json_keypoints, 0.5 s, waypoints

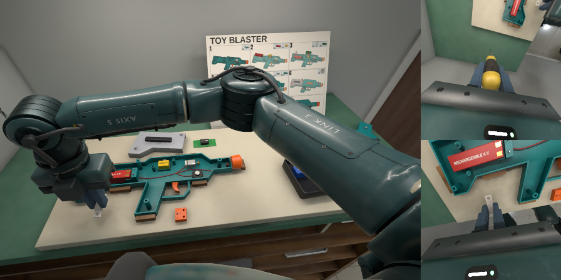R 393 125 78, -1 0 -100, -22 -98 0, 11. L 586 277 300, 1 0 -100, -98 21 -1, 29. Base. Head -19 43. Camera 108 -27 460, 69 -24 -68, -33 -95 0
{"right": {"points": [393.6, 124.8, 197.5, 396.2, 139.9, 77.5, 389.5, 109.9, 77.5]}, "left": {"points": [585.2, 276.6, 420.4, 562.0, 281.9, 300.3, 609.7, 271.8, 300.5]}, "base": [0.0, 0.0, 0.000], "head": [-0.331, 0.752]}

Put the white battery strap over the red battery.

{"right": {"points": [450.5, 128.2, 218.0, 452.0, 138.1, 98.0, 447.8, 118.5, 98.0]}, "left": {"points": [585.0, 276.6, 420.8, 575.7, 278.9, 300.7, 595.7, 274.7, 300.8]}, "base": [-0.2, 0.1, 0.000]}
